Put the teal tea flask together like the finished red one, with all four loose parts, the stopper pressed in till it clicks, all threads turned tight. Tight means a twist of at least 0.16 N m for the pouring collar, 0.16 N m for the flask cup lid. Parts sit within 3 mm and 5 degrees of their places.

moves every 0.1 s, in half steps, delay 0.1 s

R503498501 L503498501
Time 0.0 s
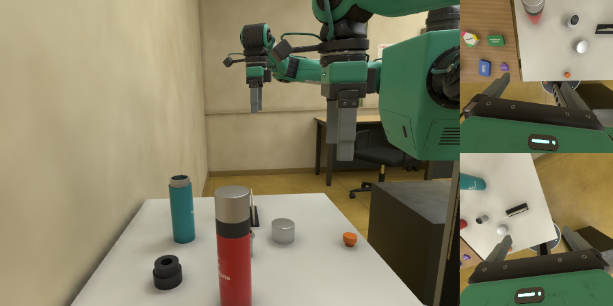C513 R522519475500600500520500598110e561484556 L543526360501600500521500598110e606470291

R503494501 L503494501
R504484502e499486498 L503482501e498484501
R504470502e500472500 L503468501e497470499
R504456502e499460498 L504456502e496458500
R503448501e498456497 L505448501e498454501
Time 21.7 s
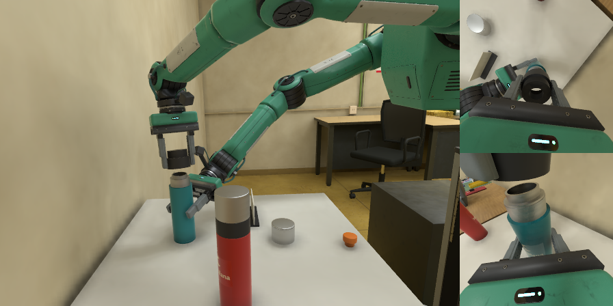C513 R464576417448534422417500556057e555506507 L468547420507599484408500461057e525463364

L502526503498500501500e497514515
L503520501e498508513
L504510495
L507504491503500501500
L505506492513500506500
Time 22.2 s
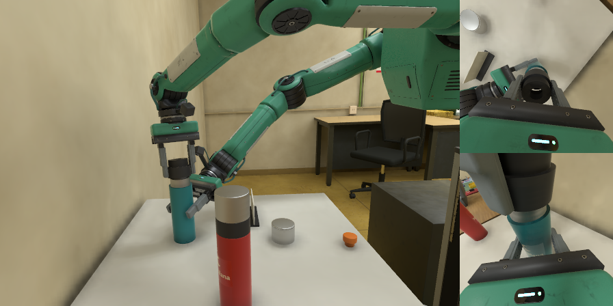C513 R464576417448534422417500556057e555506507 L468553420507598484408500461057e524465366

L503510498522500510500
L503512501521500508500
L502512503515500505500
L503512505508500502500
L502508503503504501500
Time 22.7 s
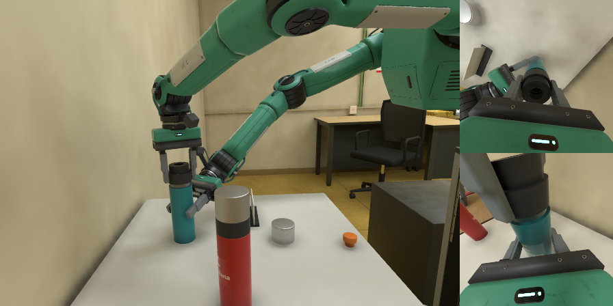C513 R464576417448534422417500556057e555506507 L468556419501600499408500461057e527467356

L502506503501528502500
L501508502501554502500
L503508501500582500500e497512506
L503508501500604500500e499508505
L504508502500614500500e499510505
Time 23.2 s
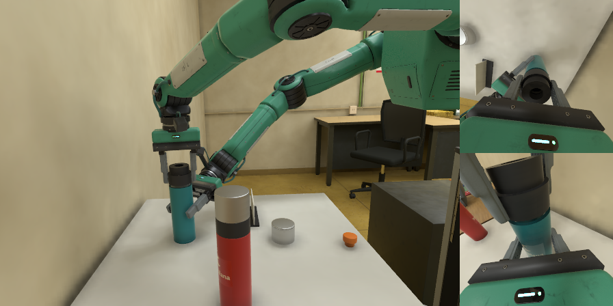C513 R464576417447534422417500556057e555506507 L468557419500600500400500497057e527469355

L504508502500618500500e499512505
L504508502500616500500
L503508501500616500500
L504508500500616500500e498516504
L505508501498616501500e499506505
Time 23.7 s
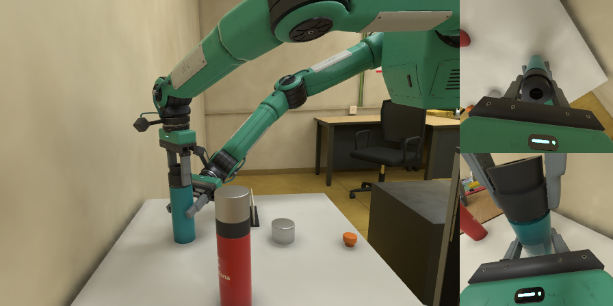C513 R464576417447534422417500556057e556506506 L468557419500600500450500587057e527470355

L505508501498614501500e499510505
L504508500497614499500e500510504
L503508498497618499500e499516505
L504508500497616499500e500510504
L504506500498616501500e499508505
